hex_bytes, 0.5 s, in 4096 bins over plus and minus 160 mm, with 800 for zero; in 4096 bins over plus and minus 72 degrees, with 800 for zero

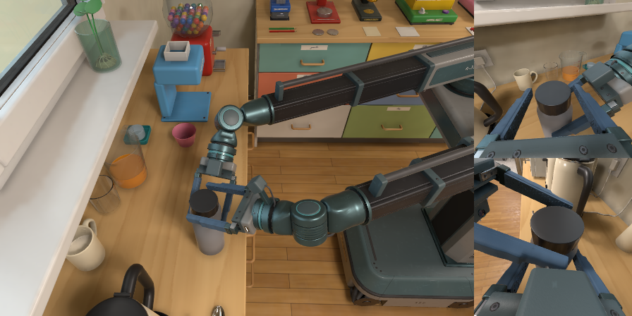R -85 647 385, -23 56 -80, -96 0 27, 68. L -88 582 387, -88 29 39, 41 0 91, 79. Camera 1573, -2 75 66, 100 2 0

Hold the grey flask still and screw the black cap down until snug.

80080080080080080043E7FF7FC7F888E7FF7D25C8
